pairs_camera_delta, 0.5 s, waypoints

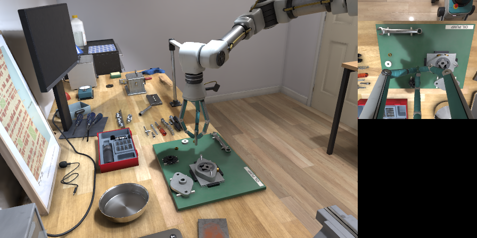R 61 58 1001, 5 90 43, -24 43 -87, 7, tips 0 -9 199, 11 5 199, -8 5 199. Base. Camera 605, -5 -90 -43

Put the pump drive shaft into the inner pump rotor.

position x=+31 y=+39 z=-88 rotation rx=-0.3 ry=+0.1 rz=-0.1 grip=-7 thumb thumb_x=+0 thumb_y=+5 thumb_z=-2 index index_x=-10 index_y=-5 index_z=-4 middle middle_x=+11 middle_y=-3 middle_z=-4
